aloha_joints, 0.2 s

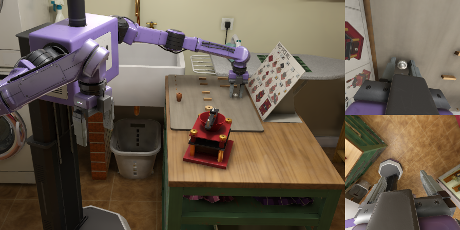R joints 147 97 61 123 -12 -157 109, 352 -413 309, 0 0 -100, -21 -98 0, 94. L joints 66 49 112 30 -72 -94 -65, 562 590 27, 0 0 -100, -95 -30 0, 38. Torso joints 825. Base. Camera 823 -1181 851, -28 83 -48, 94 34 4
[1.159, 0.859, 1.951, 0.531, -1.264, -1.646, -1.134, 0.41, 2.565, 1.687, 1.059, 2.138, -0.210, -2.733, 1.907, 1.00, 0.825, 0.000, 0.000, 0.000]

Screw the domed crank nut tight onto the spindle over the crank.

[1.160, 0.855, 1.950, 0.522, -1.265, -1.642, -1.140, 0.41, 2.565, 1.686, 1.059, 2.138, -0.211, -2.731, 1.907, 1.00, 0.825, 0.000, 0.000, 0.000]
